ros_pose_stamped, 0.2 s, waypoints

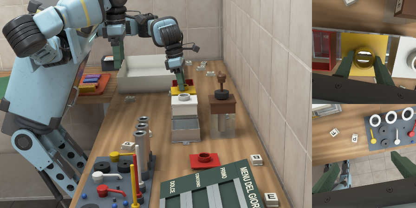R 309 -389 348, 0 0 -100, 0 -100 0, 110. L 517 -122 167, 18 -3 -98, -14 -99 1, 42. Base. Camera 481 -1792 684, -4 94 -33, 100 2 -6
right_pose: {position: {x: 0.3091, y: -0.3886, z: 0.3475}, orientation: {x: 1.000, y: -0.001, z: 0.002, w: 0.000}}
right_gripper: {position: 0.1100}
left_pose: {position: {x: 0.5171, y: -0.1223, z: 0.1666}, orientation: {x: 0.993, y: -0.071, z: 0.091, w: 0.009}}
left_gripper: {position: 0.0424}
base: {forward: 0.0000, left: 0.0000, turn_left: 0.000}

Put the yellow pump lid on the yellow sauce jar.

right_pose: {position: {x: 0.3113, y: -0.3892, z: 0.3475}, orientation: {x: 1.000, y: -0.001, z: 0.001, w: 0.000}}
left_pose: {position: {x: 0.5175, y: -0.1213, z: 0.1498}, orientation: {x: 0.994, y: -0.070, z: 0.084, w: 0.008}}
left_gripper: {position: 0.0325}
base: {forward: -0.0002, left: -0.0001, turn_left: 0.000}
